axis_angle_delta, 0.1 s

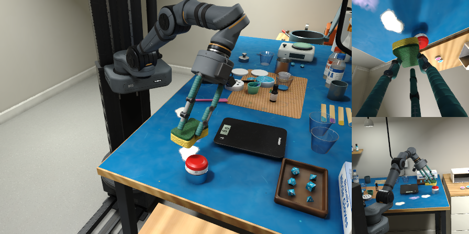R 724 -13 140, 23 -52 -83, 63 73 -28, 48. Base. Camera 1265 -287 543, -78 34 -53, 40 91 0

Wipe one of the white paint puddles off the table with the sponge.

position: -0.1 0.0 0.1; rotation: -0.22 -0.93 0.30 0.1; gripper: 4.7
base: -4.0 4.7 -4.8
